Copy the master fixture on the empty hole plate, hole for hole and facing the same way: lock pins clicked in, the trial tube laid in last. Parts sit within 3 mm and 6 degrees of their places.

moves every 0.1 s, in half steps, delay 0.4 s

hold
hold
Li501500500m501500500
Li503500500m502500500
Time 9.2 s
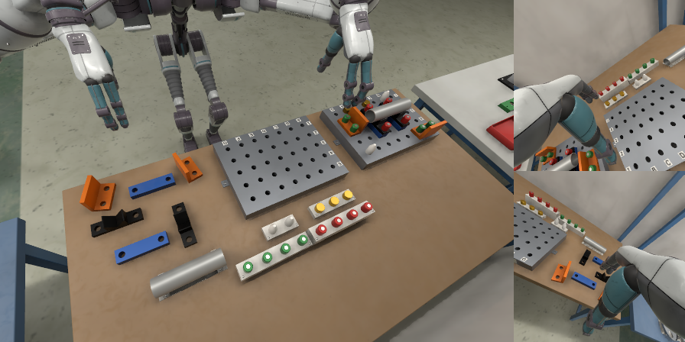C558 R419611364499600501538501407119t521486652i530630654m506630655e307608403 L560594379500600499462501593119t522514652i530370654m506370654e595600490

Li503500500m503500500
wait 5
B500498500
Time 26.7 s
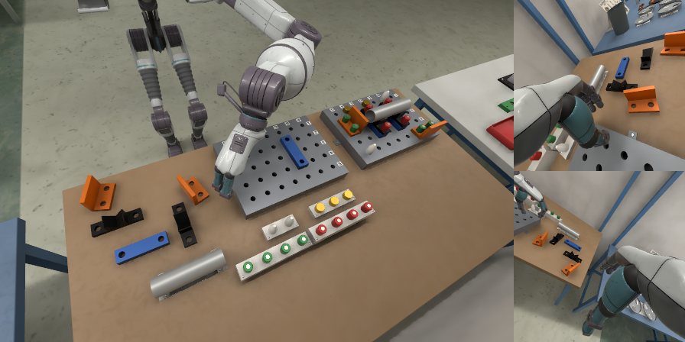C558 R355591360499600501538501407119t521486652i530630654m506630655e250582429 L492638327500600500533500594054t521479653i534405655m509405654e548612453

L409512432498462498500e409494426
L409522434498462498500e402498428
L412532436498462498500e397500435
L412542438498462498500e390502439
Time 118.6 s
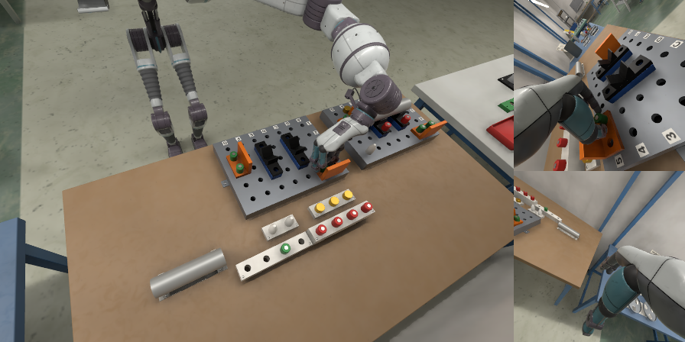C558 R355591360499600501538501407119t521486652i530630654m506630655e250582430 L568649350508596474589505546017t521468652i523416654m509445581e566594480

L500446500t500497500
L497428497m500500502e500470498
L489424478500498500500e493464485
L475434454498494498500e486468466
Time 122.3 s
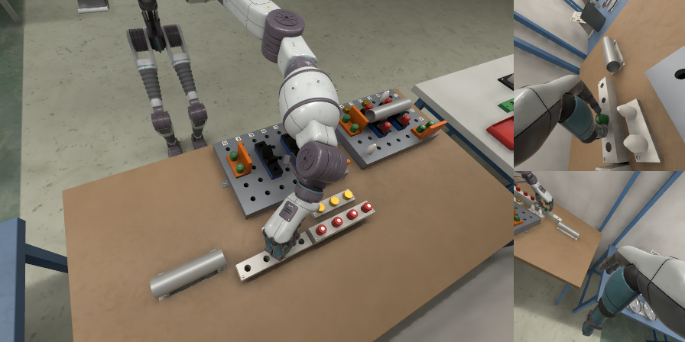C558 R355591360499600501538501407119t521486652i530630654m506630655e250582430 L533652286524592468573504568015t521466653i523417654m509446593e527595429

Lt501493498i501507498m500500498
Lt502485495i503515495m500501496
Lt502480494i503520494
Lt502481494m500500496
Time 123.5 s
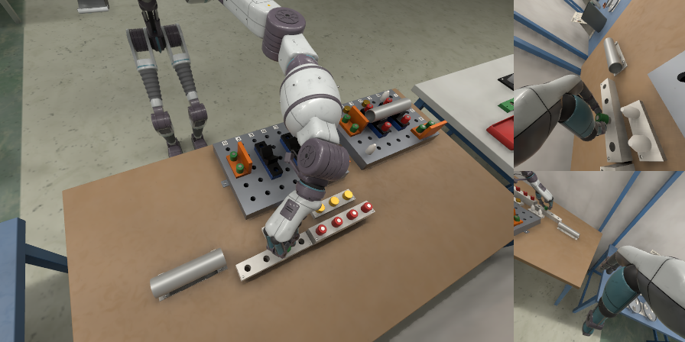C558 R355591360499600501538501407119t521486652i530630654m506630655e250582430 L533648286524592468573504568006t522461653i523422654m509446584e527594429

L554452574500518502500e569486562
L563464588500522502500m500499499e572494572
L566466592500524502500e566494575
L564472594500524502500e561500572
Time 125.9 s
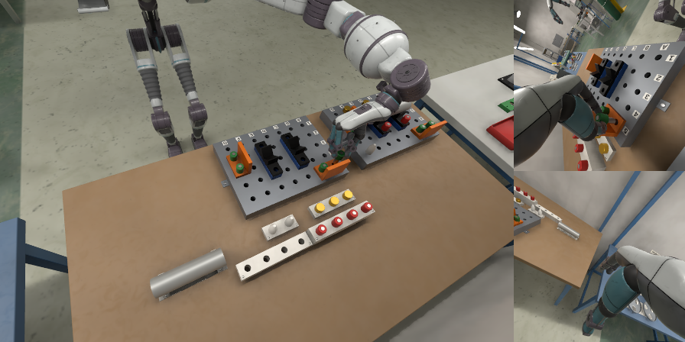C558 R355591360499600500538501407119t521486652i530630654m506630655e250582430 L579639356502592460599504513007t522461653i523422654m509444579e566592479

L503520497501500504500
L502530500
L500528500
L500522500
L500520500
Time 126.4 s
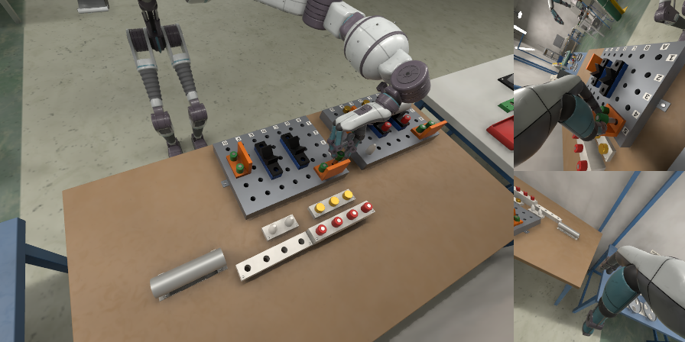C558 R355591360499600500538501407119t521486652i530630654m506630655e250582430 L579640356501592460599505513007t522461653i523422654m509444579e565593478

L500522500
L500522500
L500526500e500502500
L502530500
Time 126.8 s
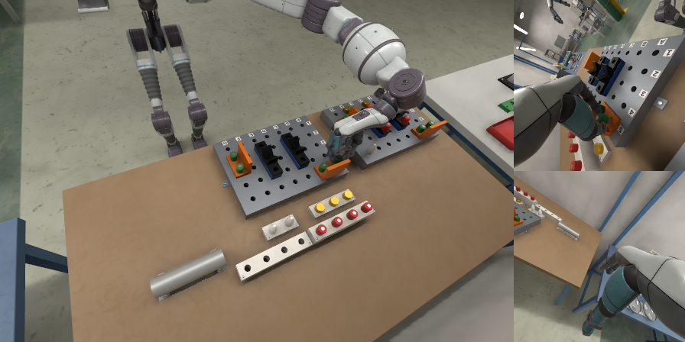C558 R355591360499600500538501407119t521486652i530630654m506630655e250582430 L579644355500592460599506513007t521460653i523422654m509444579e565595478

L502530498
L502524498
hold
L502508500
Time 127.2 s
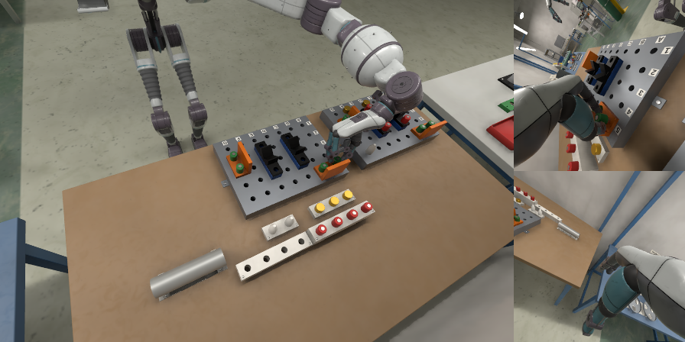C558 R355591361499600500538501407119t521486652i530630654m506630655e250582430 L579647356500592460599506513007t520460652i523422654m509444579e565596478

L502502500
hold
L500502500t505482495
hold
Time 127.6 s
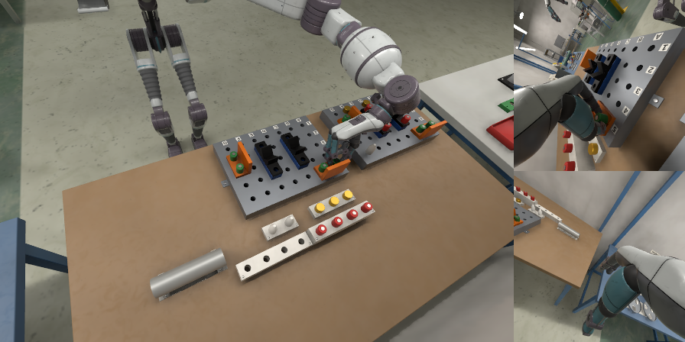C558 R355591361499600500538501407119t521486652i530630654m506630655e250582430 L579649356500592460599506513007t520460652i523422654m509444579e565597478

hold
Lt502490497i501510497
Lt499500500i500500501
Lt500501500i500499500
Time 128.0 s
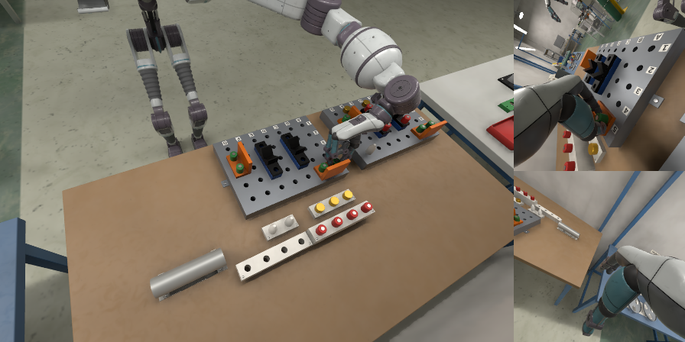C558 R355591360499600501538501407119t521486652i530630654m506630655e250582430 L579649356500592460599506513007t520460653i523422654m509444579e565597478

hold
Lt500501500i500500499
Li500499500
Lt501503500i500498500
hold
Lm500500501
Lt501502500m500501506
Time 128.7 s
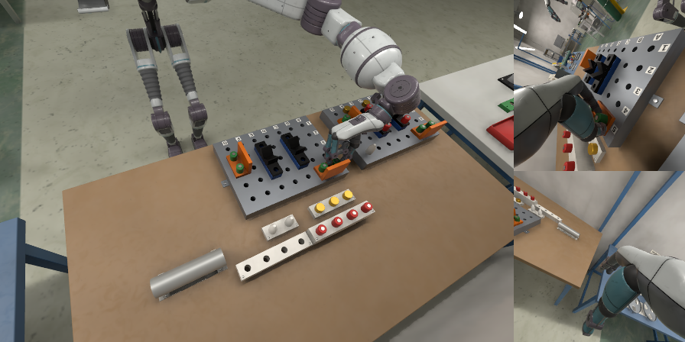C558 R355591360499600501538501407119t521486652i530630654m506630655e250582430 L579649356500592460599506513011t520463653i523419654m509444579e565597478

L500494498m500502509
L500484498m500502509
L500464500t500501500m500500507
L500440500m500500503
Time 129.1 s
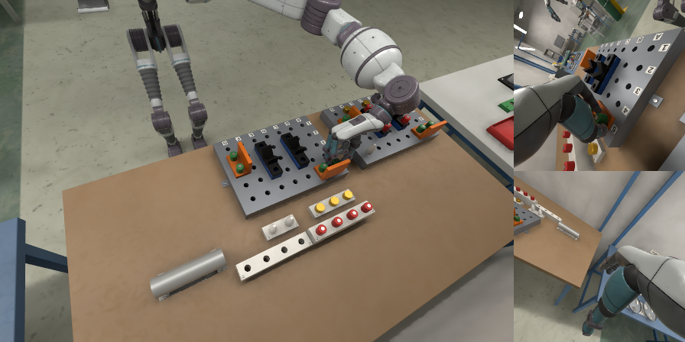C558 R355591360499600501538501407119t521486652i530630654m506630655e250582430 L579649356500592460599505513014t521465653i523418655m509444580e565597478

L502422500500498500500m499499503e503462497
L501416496i499499500
L500428484502490500500
L500456463504478501500m500500501
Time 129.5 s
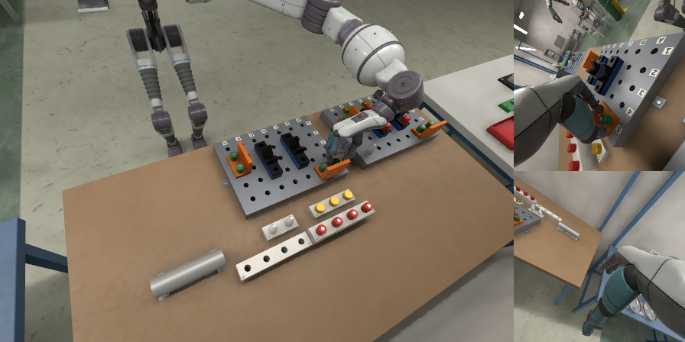C558 R355591360499600501538501407119t521486652i530630654m506630655e250582430 L579644355500592460599506513015t521467653i523417655m509446590e565596478

L502482446506468501500
L502496438504466501500
L500502438504464499500e487488468
L500504438504462499500e485486471
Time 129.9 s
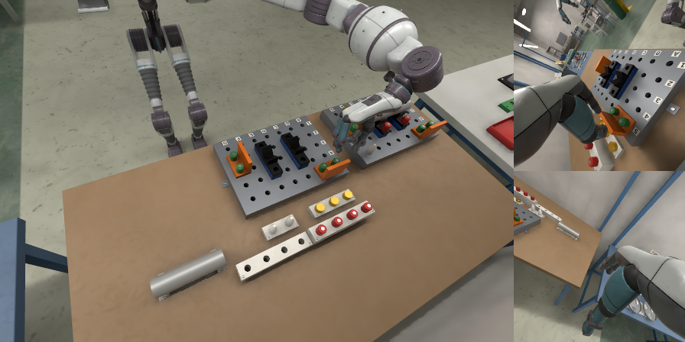C558 R355591361499600500538501407119t521486652i530630654m506630655e250582429 L580628353502592461598506518015t521467653i523416655m508446592e565588477

L502504438502462500500e484490467
L502510438502464502500e479496464
L502516438502464502500e479496460
L502518438502462502500
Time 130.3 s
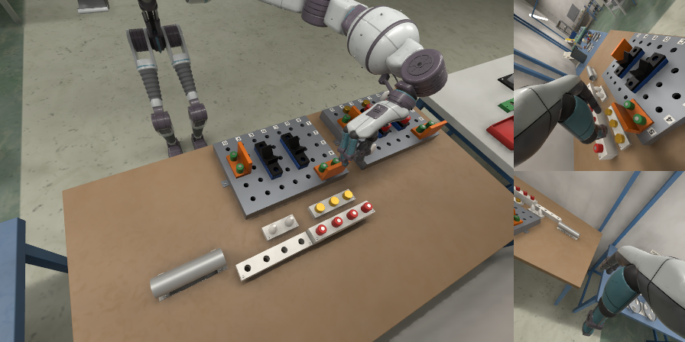C558 R355591360499600501538501407119t521486652i530630654m506630655e250582429 L581627341510594467590505542015t521467653i523416655m508446593e562586470

L502520438502462502500
L502520438502464502500
L503524440502466502500
L502528446502468502500
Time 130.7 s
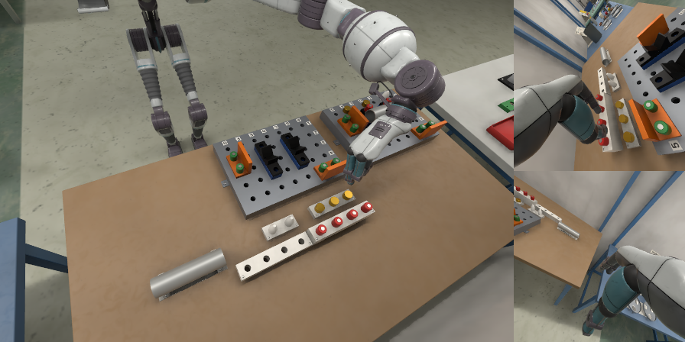C558 R355591360499600500538501407119t521486652i530630654m506630655e250582430 L582629328516595473576505565015t521467653i523416655m508446593e557584461

L504530454502472500500
L504532464500478500500
L503532477500486500500
L502526489500494498500
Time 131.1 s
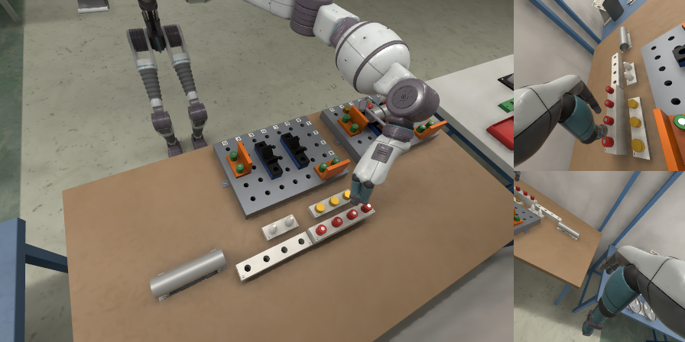C558 R355591360499600500538501407119t521486652i530630654m506630655e250582429 L582633316519596480557505582015t521467653i523416655m508446593e549584450

L502516498
hold
hold
hold
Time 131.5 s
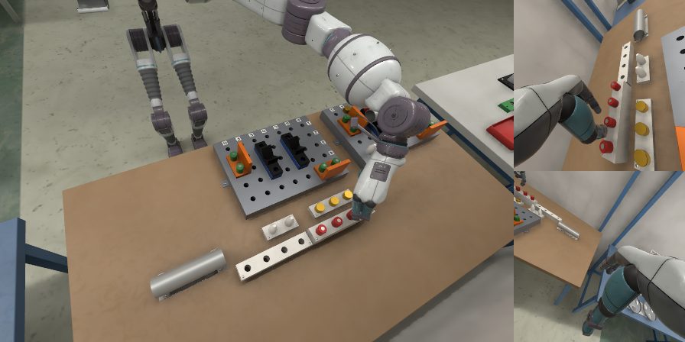C558 R355591360499600500538501407119t521486652i530630654m506630655e250582429 L583639310521597484546505589015t521467653i523416655m508446593e543587442

hold
L500510498t500505500i499496500
L500520498
L500530500
L500530500i500499500e499508496
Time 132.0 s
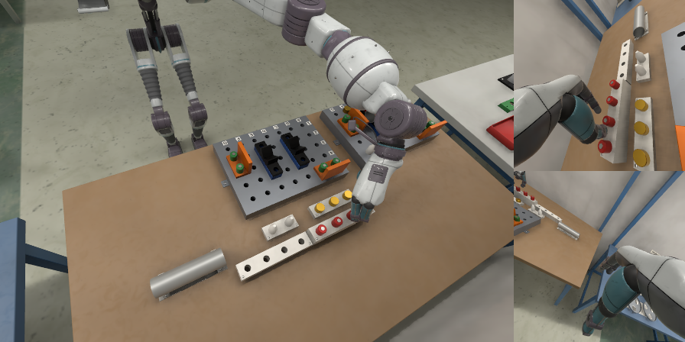C558 R355591360499600500538501407119t521486652i530630654m506630655e250582430 L583641310522596484546504589015t521467653i523416655m508446593e543588442

L500524500
L500514500
hold
L500502500
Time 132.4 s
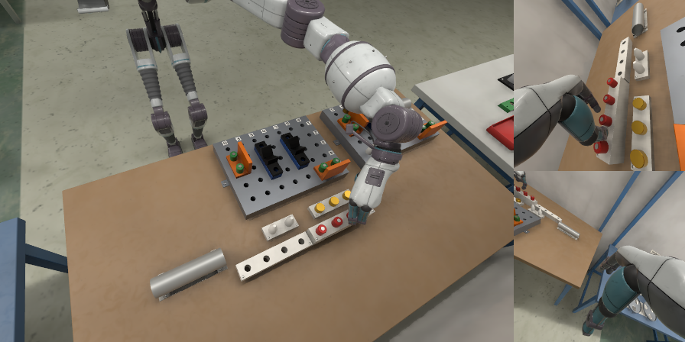C558 R355591360499600501538501407119t521486652i530630654m506630655e250582430 L583645310522596484546504589022t521472653i522413655m508446593e542590442

hold
hold
Lt500497500i500503500
Lt500496500i500505500
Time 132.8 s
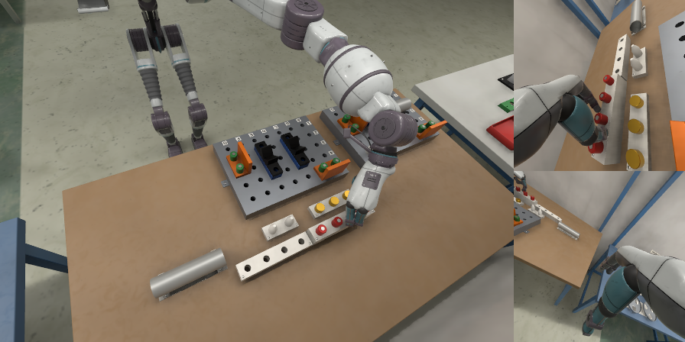C558 R355591360499600501538501407119t521486652i530630654m506630655e250582430 L583648310522596484546504589022t521472653i522413655m508446593e542591442

hold
Lt500497500i500505500
Lt500497500i500505500
Li500505500
Lt500497500i501505500
Lt500497500i501505500
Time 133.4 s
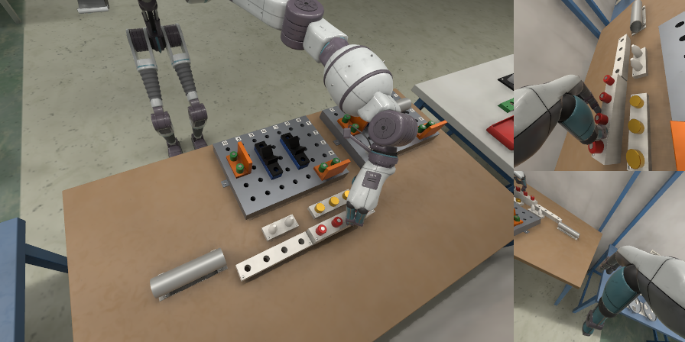C558 R355591360499600501538501407119t521486652i530630654m506630655e250582430 L583648310522596484546504589016t521468653i523417655m508446593e542591442

Lt500497501i500500499
Lt500497500i500505499
Lt501490497i502513496m500500497
Lt502482494i503520494m500501496
L500496500t502480494i503520493m500500496
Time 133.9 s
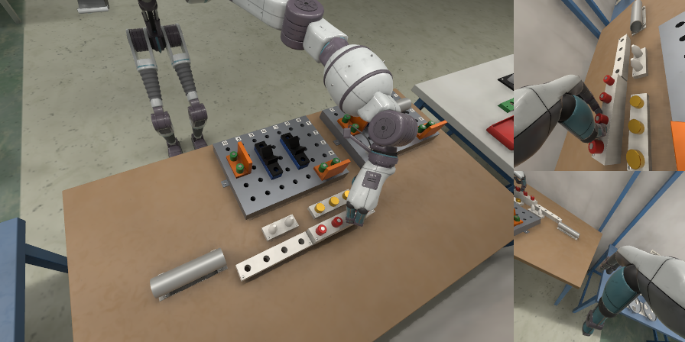C558 R355591360499600501538501407119t521486652i530630654m506630655e250582430 L583648310522596484546505589010t521465653i524422655m508446593e542591442

L500486500t502479494i503521493m500500496
L500466500m500500496
L500444500m500500496
L500428502m500500496
L498420502
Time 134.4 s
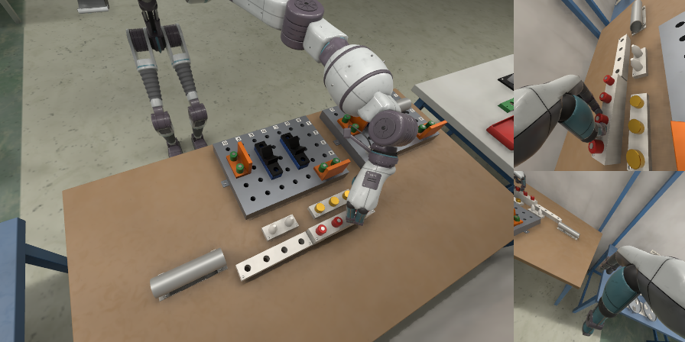C558 R355591360499600501538501407119t521486652i530630654m506630655e250582430 L583647310522596484546504589008t521464653i524425655m508446589e542591442

L489426515500502500500m500500496e522458524
L474442539500508500500e552462556
L461460564500514500500m500499497e570470593
L450472585500518502500
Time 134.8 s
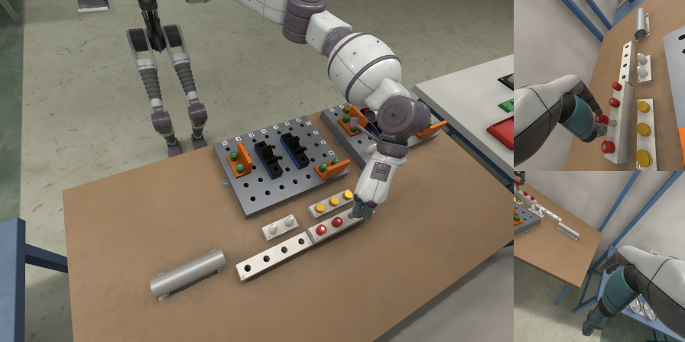C558 R355591360499600501538501407119t521486652i530630654m506630655e250582430 L583636310522596484546505589008t521464653i524425655m508446584e543586442

L441478593500520502500
L436486597500520502500e558492604
Re503504495 L435492595503522503500e546496594
L435498595503522503500e539500590
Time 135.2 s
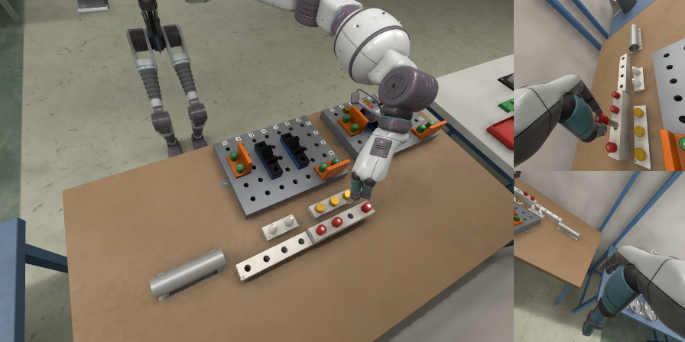C558 R355591360500600501538501407119t521486652i530630654m506630655e250582430 L577625319522596482552504586008t521464653i524425655m509445580e552578454

L440508589503520503500e532506577
L446510580501518504500
L457520565503516503500
L468528548502512502500
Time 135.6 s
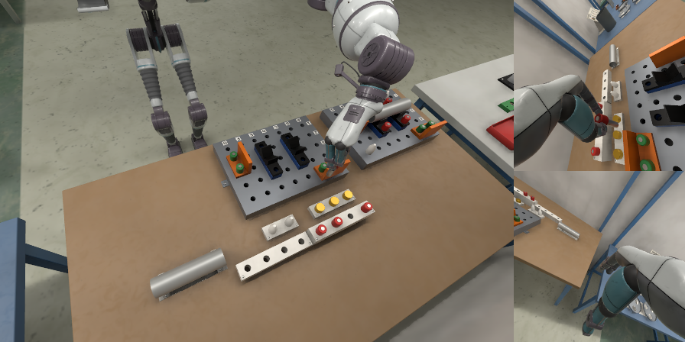C558 R355591360500600501538501407119t521486652i530630654m506630655e249581430 L563622338519596479563504577009t521464653i524425655m509445580e564576476

L479528527
L491524512
L498516502
L500508500500502502500
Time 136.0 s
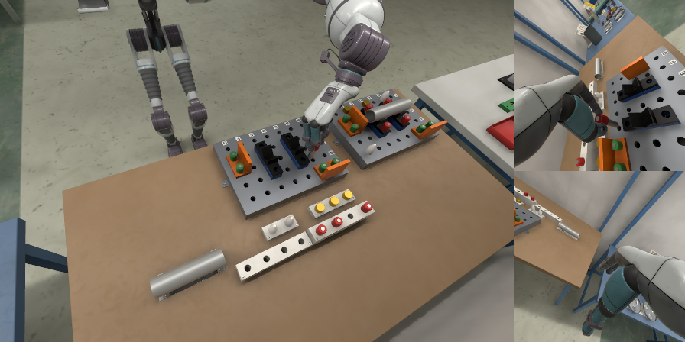C558 R355591361500600500538501407119t521486652i530630654m506630655e250582430 L553625353516596478572504569009t521464653i524425655m509445580e570578491

hold
hold
L500502498500500502500
L500508498498500502500
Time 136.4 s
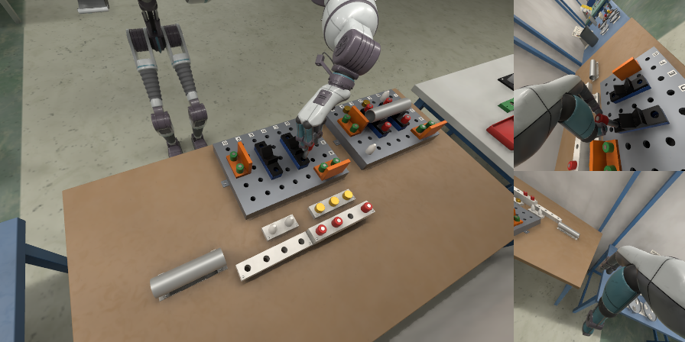C558 R355591360499600501538501407119t521486652i530630654m506630655e250582430 L551630356515596478573504568009t521464653i524425655m509445580e571580494

L500522498e501506504
L500534500e501506504
L498540500e500510502
L498538500e500514502
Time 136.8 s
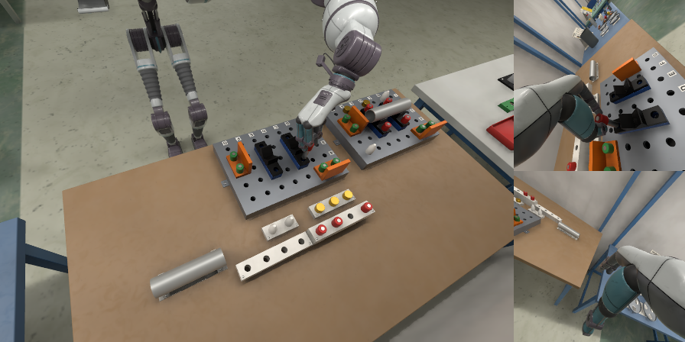C558 R355591360499600500538501407119t521486652i530630654m506630655e250582429 L551630355514597478574505568009t521464653i524425655m509445580e571581494

L500532500e500510500
L500528502
L500526500
L502530500t505479494i503519493m500499499
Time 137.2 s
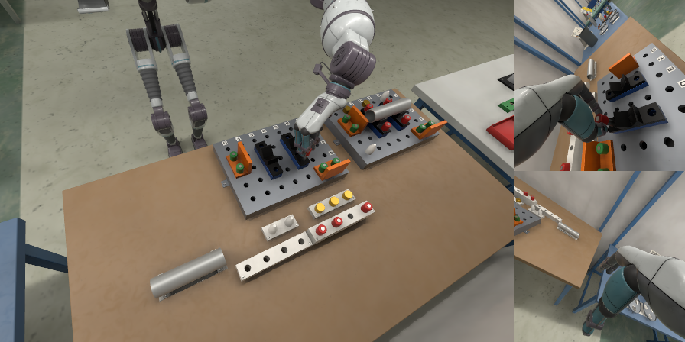C558 R355591360499600500538501407119t521486652i530630654m506630655e250582430 L550637355514596477573506568008t521464653i524425655m509445580e571582494

L502536500
L502534500
L502532502
L500528502
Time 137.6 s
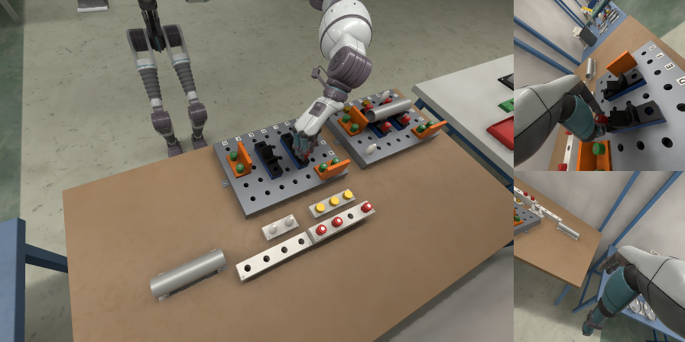C558 R355591361500600500538501407119t521486652i530630654m506630655e250582430 L550640355514596476573506568008t519463653i524425655m509445579e571584494

L500522500
hold
L502508500
L502502500
